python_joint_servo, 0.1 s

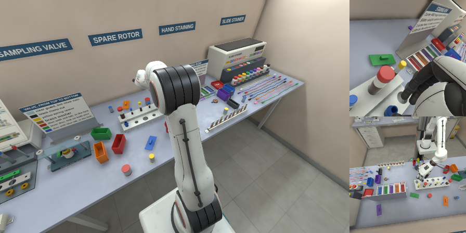R joints 8 23 96 -59 59 72, 673 -195 101, 0 0 -100, 34 -94 0, 35, tips 31 38 177, 30 94 178, 6 95 178, -14 57 94, -31 55 84. Torso joints 433. Base. Head -32 45. Camera 11 113 702, 60 -37 -70, -52 -85 0
arm.servo_j([0.140, 0.408, 1.679, -1.035, 1.027, 1.261])
arm.gripper.move(0.035)
arm.move_thumb(0.031, 0.038, 0.177)
arm.move_index(0.030, 0.094, 0.178)
arm.move_middle(0.006, 0.095, 0.178)
arm.move_ring(-0.014, 0.057, 0.094)
arm.move_little(-0.031, 0.055, 0.084)
torso.move(0.433)
base.move(0.000, 0.000, 0.000)
head.move(-0.551, 0.781)

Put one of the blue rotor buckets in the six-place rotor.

arm.servo_j([0.138, 0.423, 1.692, -1.043, 1.006, 1.292])
arm.move_little(-0.030, 0.056, 0.084)
